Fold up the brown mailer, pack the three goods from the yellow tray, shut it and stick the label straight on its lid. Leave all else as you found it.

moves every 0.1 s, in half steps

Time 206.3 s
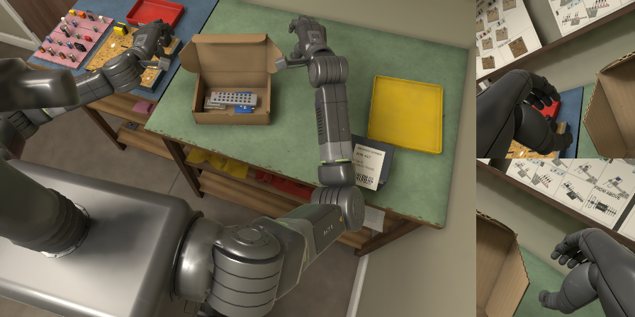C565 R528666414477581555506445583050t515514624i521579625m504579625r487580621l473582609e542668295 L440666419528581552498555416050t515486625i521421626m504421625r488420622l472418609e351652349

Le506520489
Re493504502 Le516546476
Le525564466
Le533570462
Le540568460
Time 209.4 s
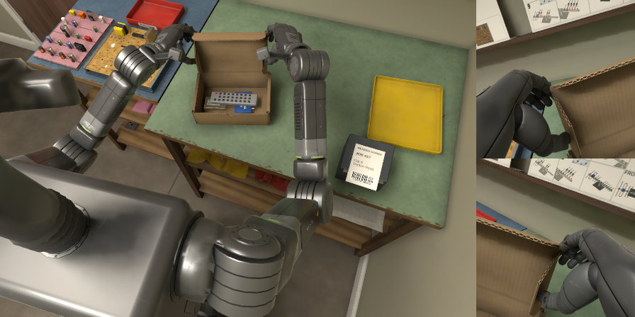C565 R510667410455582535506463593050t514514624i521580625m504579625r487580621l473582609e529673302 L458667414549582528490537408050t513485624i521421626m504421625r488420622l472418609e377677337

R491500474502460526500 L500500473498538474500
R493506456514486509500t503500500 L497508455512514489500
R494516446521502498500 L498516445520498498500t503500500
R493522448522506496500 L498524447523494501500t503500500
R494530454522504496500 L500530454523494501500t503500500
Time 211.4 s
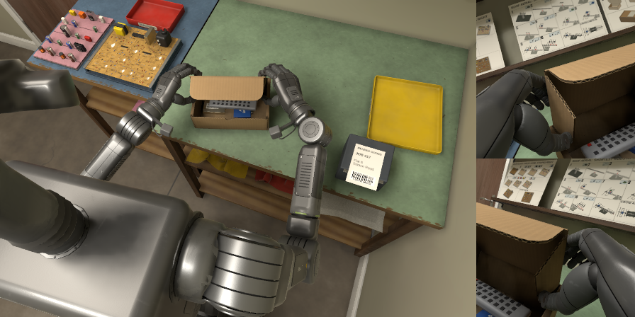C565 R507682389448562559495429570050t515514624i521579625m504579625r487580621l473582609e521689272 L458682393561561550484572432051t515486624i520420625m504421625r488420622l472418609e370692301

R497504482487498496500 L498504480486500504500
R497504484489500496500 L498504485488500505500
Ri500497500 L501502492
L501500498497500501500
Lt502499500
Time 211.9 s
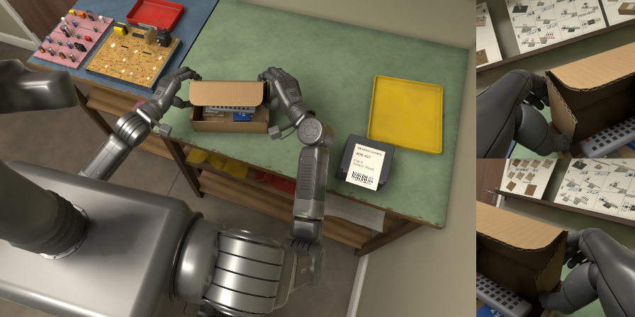C565 R506682387449566555494433574050t514514624i522579625m504579625r487580621l473582609e523689270 L457683390560566546482567428051t514486624i521420625m504421625r488420622l472418609e369692301

hold
Rt502498501i499500501m500503500r500503500l500503500 L501500498502500501500i501504500
R499502497504500499500t502497501i499501501 L501504498506500500500
R503504497506500500500i499501501 L499506496509500499500
R514502496t502498500i499501500 Li500504500
R526492498 L501502498t501499501
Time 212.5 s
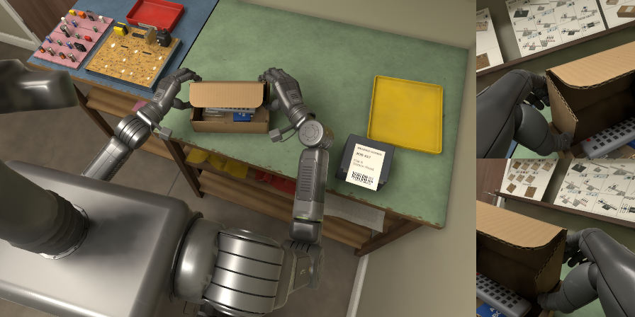C565 R507683386449564557494431572055t516512625i521581626m504582625r487583621l473585609e523689269 L457683390560564549483570430050t515486624i522420626m504421625r488420622l472418609e369692298

R532474499i500501499
R532452499497500495500t499498499
R523418486484504484500t498499499i501501500
R513394471471508472500t499501500e575458522
R504380461463512465500e577446543 Li499505499
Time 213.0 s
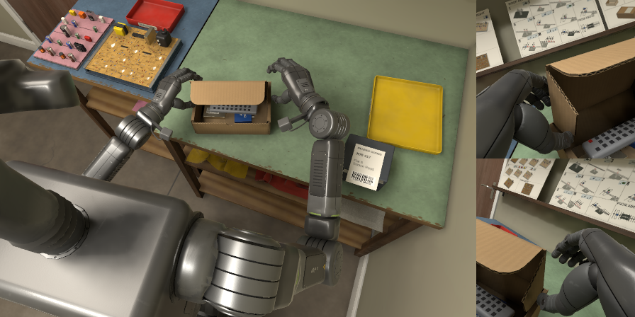C565 R513673384453571553491436576057t516510624i521582625m504582625r487583621l473585609e533684271 L457683390560563549483570431050t516486625i522420626m504421625r488420622l472418609e369692298

R487388460459512464500e565438573 Lt499499499
R453406468457514463500 Li499506499
R417434478457514463500 Lt499500499
R388468488459514464500 Lt499500500
R377494497462512467500
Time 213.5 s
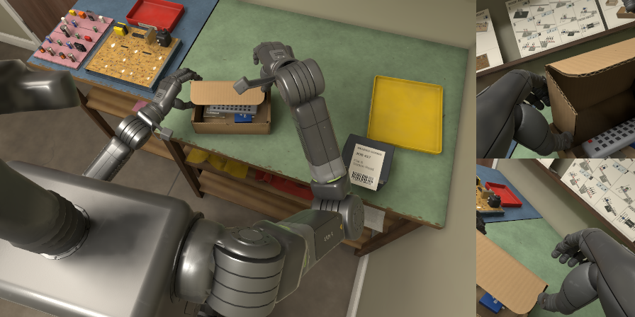C565 R502652376485595526486472595056t515511625i521582626m504582625r487583621l473585609e541669295 L458683390560563549483570431050t516486624i521420625m504421625r488420622l472418609e369692298

R376514501472508475500
R381528504484504484500 Lt498499500i500506500
R385540506
R396548505e443514522
R433554506e471518499
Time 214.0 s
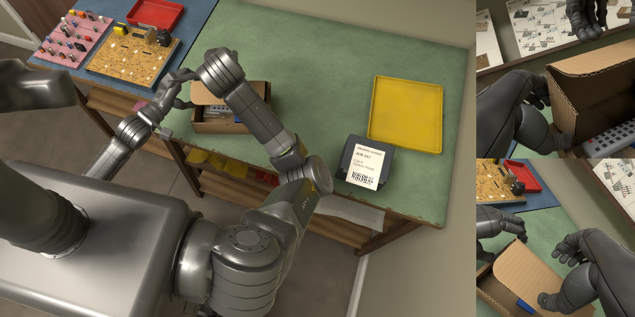C565 R475659376498599513487487598056t515511625i521582626m504582625r487583621l473585609e526667311 L458683390560563549483570431050t516486624i521420625m504421625r488420622l472418609e370692298

R474552504502500501500e496520480 L496502501t497500500i499507500
R498542499510500501500 L487500500
R502528494518500504500 L479498502
R501522490524500503500
R501518492522500503500t499501500 Lt496500499i500504499
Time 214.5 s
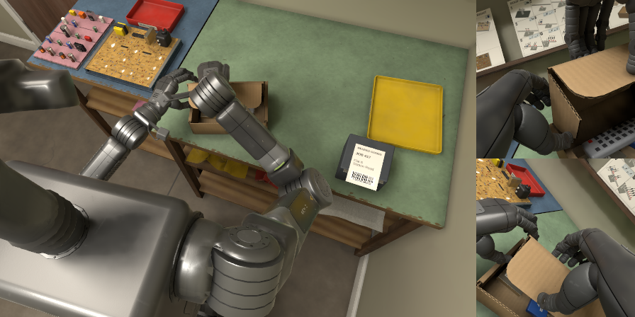C565 R471668377497598520488479597057t516511625i521583626m504582625r487583621l473585609e527672304 L455683390560563549483570430049t516486625i520423626m504421625r488420622l472418609e367692298

R502512494516500503500 L496498501i500502499
Ri500498500 Li501501499
Li501500500
Lt496499500i501499500
Li500498500
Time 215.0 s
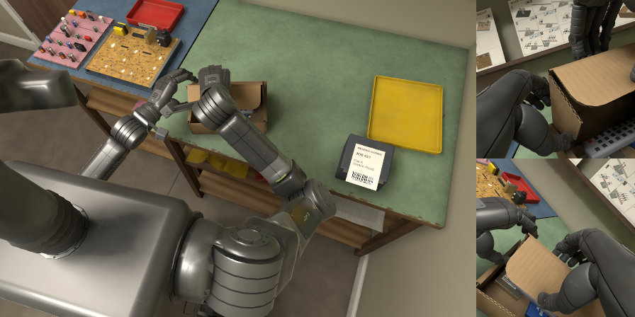C565 R471669376496595529488470595057t515511625i521584626m504582625r487583621l473585609e528675299 L455683390560564549483570430049t516486624i521424625m504421625r488420622l472418609e367692298

Ri499497499 L489496503i500498500
Rt499500499 L474492504i500498500
L462480509
Ri500496500 L460464515t496499500i500498500
L472460514
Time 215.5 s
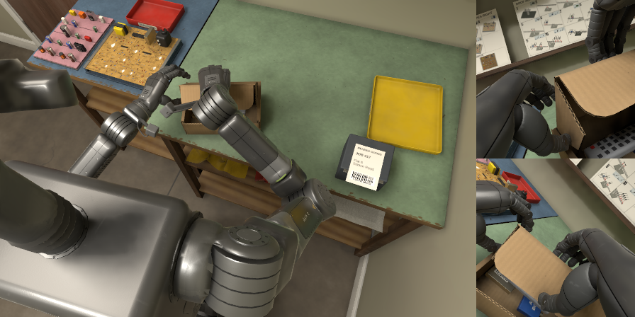C565 R471669376496596529488470595057t515511624i521583625m504582625r487583621l473585609e528675299 L448679392560564549483570430051t512487624i521421625m504421625r488420622l472418609e361690300

L487474508t499497500
R501500498t499501501 Lt502499500
Ri500496501 L500498500t503500500
hold
Rt499502500 L497496503t502504500i500497500m500496500r500497500l500497500
L486484512t501509500i500491500m500491500r500491500l500491499
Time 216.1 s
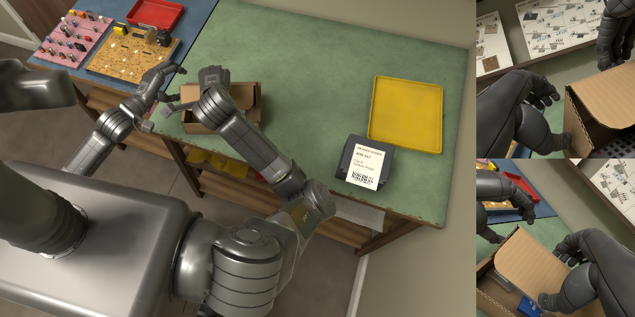C565 R471669376496596529488470595057t515511625i521582626m504582625r487583621l473585609e528675299 L447677392560564549483570430051t514486624i521420625m504420625r488420622l472417609e359688302

L481478521498504506500t501514500i500486500m500486500r500486500l500488498
Rt500501500 L501496530491520522500t500517500i500484500m500484500r500485500l500487496
L526526531483536541500r500489500
Ri500496499 L533548536479544552500l500495498
L529558534476546555500
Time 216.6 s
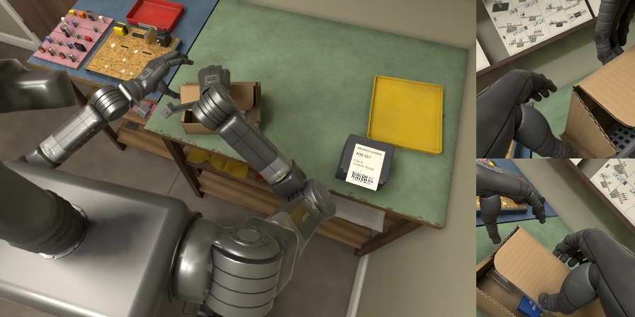C565 R471669376496596529488470595056t514511624i521582626m504582625r487583621l473585609e528675299 L448679397554576536461560430088t515505624i521402625m503402625r488402622l472402605e348674326

L523562533476548557500
R501500498500498500500t501502500 L521560527477544552500
R497504497506496500500 L515562513485530533500
R495508494510494501500 L514562494493514515500
R495512494510494501500 L510550482
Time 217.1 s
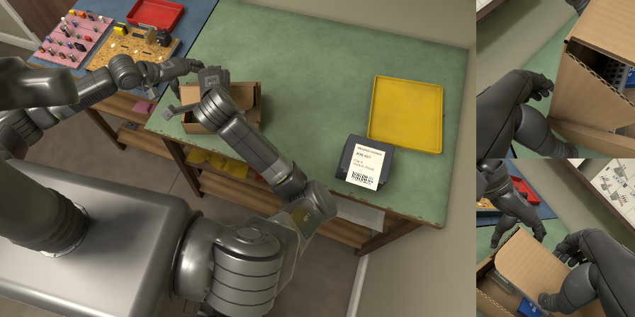C565 R471670376495595532486468594056t515511625i521581625m504582625r487583621l473585609e529676298 L452696402528596508424528442090t515506624i521401625m503401625r488401622l472401605e352657346

R496512499504496501500 L510528480
R498514508498498499500i501498501 L506512487
R499514516492500499500
R500514521488500498500i501499501
R500518519490500499500
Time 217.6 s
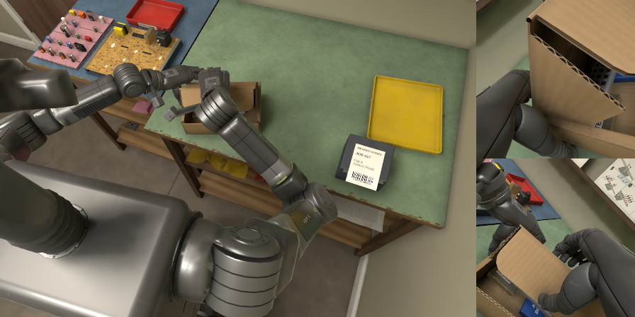C565 R470673378495595530485470594056t514511624i521582626m504582625r487583621l473585609e529676298 L453700400528595508424528442090t515506624i521400625m503401625r488401622l472401605e352660345

R501530503506500502500 Li500501501
R502542486522500503500i500498499
R502546473530500505500t502503499 L501498496i501502501
R502540475524500503500
R500530485498500499500i499498500
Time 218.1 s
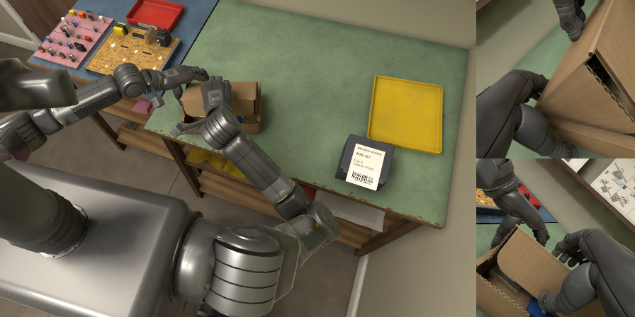C565 R470681377493591542486458590057t515511624i522583625m504583625r487583621l473585609e530681286 L454700400528596508424528442091t515506624i520399625m503401625r488401622l472401605e353660345

R499522497474500496500t501503500i499497500 Li501503501
R499518502462500494500
R499516502460500494500t499503501i500497500 Li501504501
R499516502459500491500
R500514506459500491500 Li502504501
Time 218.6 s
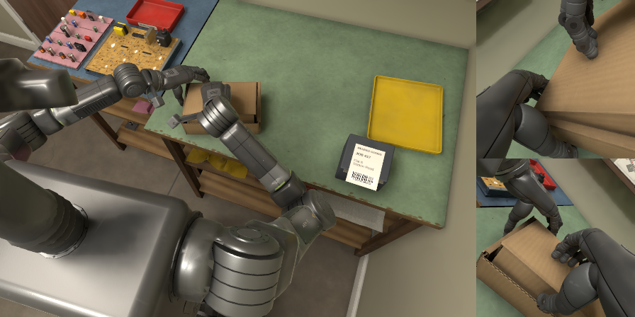C565 R470686375497598518484482597057t516510625i521581625m504582625r487583621l473585609e527678295 L454700400528596508424528442090t515506624i520400625m503401625r488401622l472401605e353660345

R500514506458502493500
R500514506462502494500t499505500i500500501m501500501
R501508503474500496500e489480534
Rt499500500i499502501m500501501
Rt500498499
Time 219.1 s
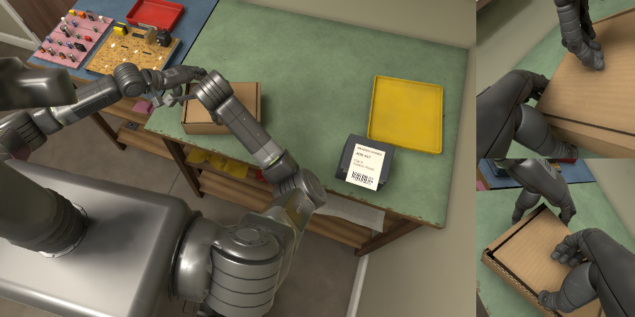C565 R470688376501600495484505599051t515514625i521579626m504581625r487583621l473585609e524673305 L453700400529595508424528442090t515506624i522401626m503401625r488401622l472401605e353660345

R501504496t500497500i499503500m500502500
Rt500498500 Li500503500
R503490499i500503499 L494482500
R503470499i500504500 L479454506
R501458498 L464420516
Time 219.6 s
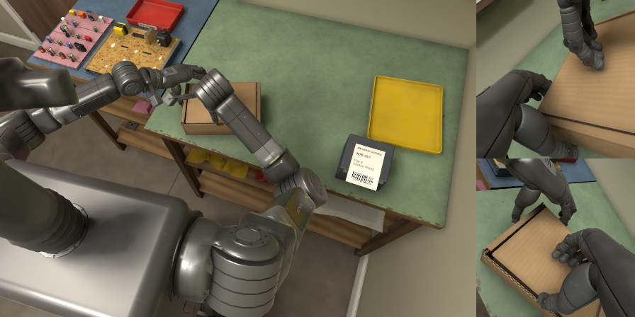C565 R470686376501600494484506599057t515511625i521583625m504583625r487583621l473585609e524672306 L452697401528596508423528442089t515506624i522403626m503401625r488401622l472401605e351658345

R499460497i501500500 L452400520i500498500
R501474498i500498500 L457416516
Rm500499500 L477454507i499498500
Ri500499500
hold
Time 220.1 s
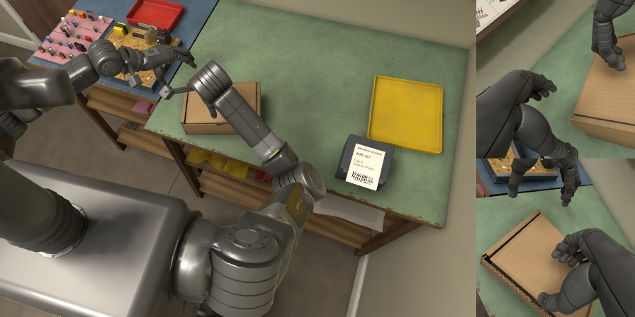C565 R470681376501600494484506599056t515511625i521582626m504582625r487583621l473585609e523671308 L444683404528596508423528442090t515506624i521401626m503401625r488401622l472401605e345650347

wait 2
L501496496
R501498496
L503496497
R503498497
R503498497
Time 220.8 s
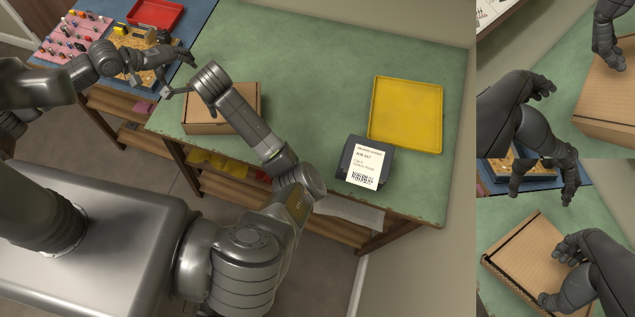C565 R470681376501600494484506599056t515511625i521582626m504582625r487583621l473585609e523671308 L445683404528596508423528442090t515506624i521401626m503401625r488401622l472401605e345650347

hold
hold
hold
R502498501 L500498500 B499501499
R503498505 L501498503 B497502498
R501498509 L500498506500498500500 B495502496
